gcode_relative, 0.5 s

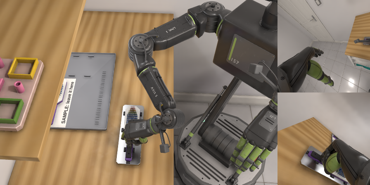R 570 -146 50, 15 -17 -97, 64 -74 22, 0, tips 21 44 80, 17 48 125, 6 43 75, -10 40 66, -22 39 60. L 464 201 351, 0 0 -100, -100 0 0, 96, tips 15 12 123, 21 -106 124, 4 -106 125, -13 -107 122, -28 -104 102. Base. Camera 938 278 1087, -43 -44 -79, -70 71 -1

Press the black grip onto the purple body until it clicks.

T1 G91 G1 X-0.6 Y0.1 Z6.6 A0.3 B0.2 C-0.2 S0.0
T1 M100 (index) -0.4 -1.9 -0.3
T2 G91 G1 X-0.4 Y0.0 Z0.2
